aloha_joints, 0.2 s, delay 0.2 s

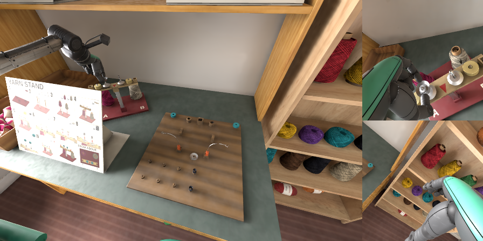R joints 50 91 6 118 97 -102 29, 352 -371 435, 0 0 -100, 100 0 0, 96, tips 15 -12 123, 21 106 124, 4 106 125, -13 107 122, -28 104 102. L joints 98 65 -90 74 68 -62 47, 620 478 200, 4 -8 -100, -86 -52 0, 14, tips 18 -26 107, 17 -66 108, 6 -44 65, -10 -42 58, -22 -41 52. Torso joints 271. Base. Head 12 39. Camera 126 18 508, 70 17 -70, 21 -98 -2
[1.712, 1.140, -1.564, 1.297, 1.191, -1.090, 0.818, 0.15, 0.018, -0.026, 0.107, 0.017, -0.066, 0.108, 0.006, -0.044, 0.065, -0.010, -0.042, 0.058, -0.022, -0.041, 0.052, 0.871, 1.587, 0.110, 2.053, 1.700, -1.773, 0.500, 1.00, 0.015, -0.012, 0.123, 0.021, 0.106, 0.124, 0.004, 0.106, 0.125, -0.013, 0.107, 0.122, -0.028, 0.104, 0.102, 0.271, 0.000, 0.000, 0.000, 0.214, 0.675]

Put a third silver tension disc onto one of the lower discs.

[1.684, 1.150, -1.562, 1.299, 1.199, -1.050, 0.826, 0.00, 0.017, -0.029, 0.105, 0.018, -0.061, 0.106, 0.006, -0.044, 0.065, -0.010, -0.041, 0.058, -0.021, -0.040, 0.053, 0.871, 1.587, 0.110, 2.053, 1.700, -1.773, 0.500, 1.00, 0.015, -0.012, 0.123, 0.021, 0.106, 0.124, 0.004, 0.106, 0.125, -0.013, 0.107, 0.122, -0.028, 0.104, 0.102, 0.271, 0.000, 0.000, 0.000, 0.217, 0.675]
